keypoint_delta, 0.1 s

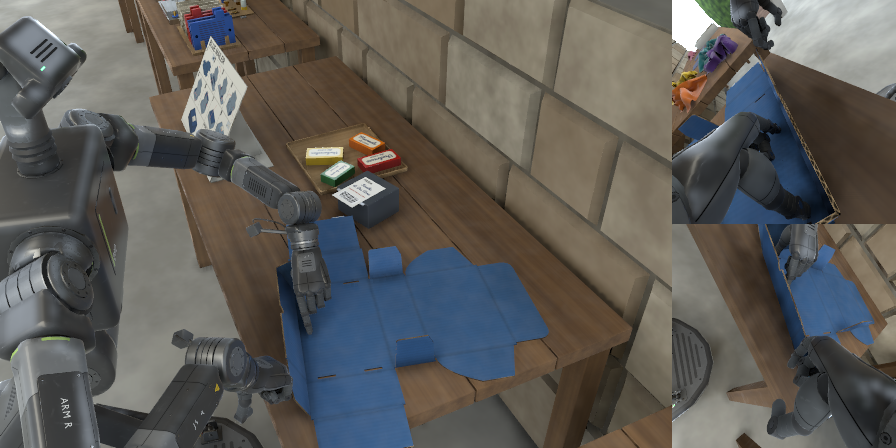R -188 920 678, -9 99 -11, 59 14 79, 30, tips 16 16 107, 16 78 108, 6 44 74, -10 40 66, -22 39 60. L -121 961 952, 1 100 0, -14 0 99, 72, tips 15 12 122, 16 -106 124, 6 -44 74, -10 -40 66, -21 -39 60. Base. Camera 973, -4 61 79, 100 6 0

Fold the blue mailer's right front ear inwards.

R502501501496499497502500504t499499500i500500500m500500500r500500500l500500500 L498509500500499485496499515t504496501i502500500m500500500l500500500 B500500500
